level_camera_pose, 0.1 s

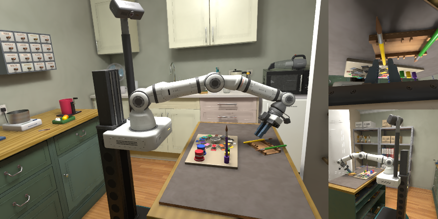R 462 420 1026, -63 76 -13, 20 0 -98, 18. Base. Camera 486, -2 24 97, 100 7 0
R615605507437576487520500402018 B500500500

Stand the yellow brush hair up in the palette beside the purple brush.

R615607506
